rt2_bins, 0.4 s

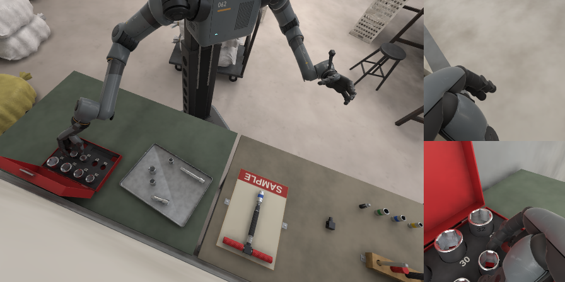R 209 -786 35, 54 -18 -83, -45 -88 -10, 20, tips 16 21 123, 26 70 125, 6 44 67, -13 41 58. L 559 233 342, 27 -95 17, -93 -31 -20, 96, tips 17 13 122, 29 -106 124, 6 -107 125, -18 -107 121. Base. Camera 767 -516 854, -37 32 -87, 49 87 11

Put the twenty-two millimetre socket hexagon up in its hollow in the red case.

0 142 144 155 128 128 128 183 128 125 128 128 132 128 128 128 131 128 127 132 128 128 128 128 128 128 0 128 128 128 128 128 128 128 128 128 128 128 128 128 128 128
